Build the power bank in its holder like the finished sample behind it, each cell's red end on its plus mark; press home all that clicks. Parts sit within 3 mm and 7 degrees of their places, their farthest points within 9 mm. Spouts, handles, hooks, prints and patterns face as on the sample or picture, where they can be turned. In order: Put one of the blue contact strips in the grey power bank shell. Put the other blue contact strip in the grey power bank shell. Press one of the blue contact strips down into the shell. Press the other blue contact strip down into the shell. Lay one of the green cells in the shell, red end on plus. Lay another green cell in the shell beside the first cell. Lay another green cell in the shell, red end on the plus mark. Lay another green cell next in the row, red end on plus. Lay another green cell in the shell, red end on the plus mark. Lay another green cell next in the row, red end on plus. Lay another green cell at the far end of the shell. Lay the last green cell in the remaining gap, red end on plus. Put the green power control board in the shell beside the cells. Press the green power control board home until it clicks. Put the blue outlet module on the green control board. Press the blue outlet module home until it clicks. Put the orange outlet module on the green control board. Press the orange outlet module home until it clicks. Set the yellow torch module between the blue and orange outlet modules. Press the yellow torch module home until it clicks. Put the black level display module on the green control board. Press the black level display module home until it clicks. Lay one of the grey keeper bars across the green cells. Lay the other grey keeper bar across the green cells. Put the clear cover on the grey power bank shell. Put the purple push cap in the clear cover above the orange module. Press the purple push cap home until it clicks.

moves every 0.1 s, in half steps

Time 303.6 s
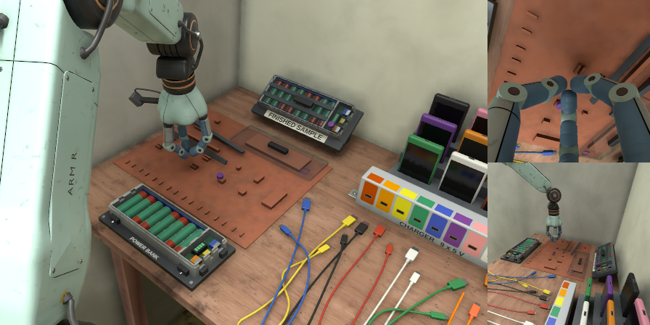C541 R474647422506600505563493577005t500489645i509505645m491505645e457538347

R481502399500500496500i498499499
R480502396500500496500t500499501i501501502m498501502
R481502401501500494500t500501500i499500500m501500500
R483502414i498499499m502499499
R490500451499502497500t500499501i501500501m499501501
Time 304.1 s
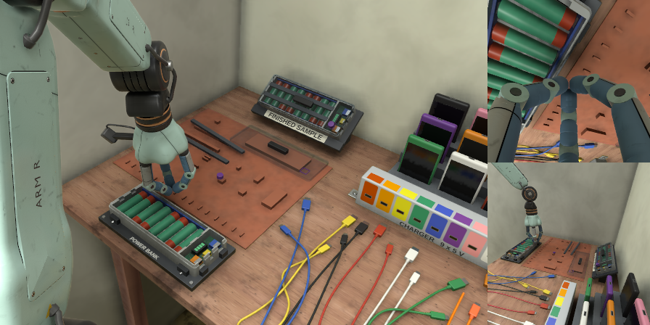C541 R469648396510599507563488577002t500491645i508505645m492504645e453527328

R496500483
Rt500498501
R500500500500500500500t500498501i502501501m498501501
R504500509t500490500i508505500m491505500
R507500526499500502500
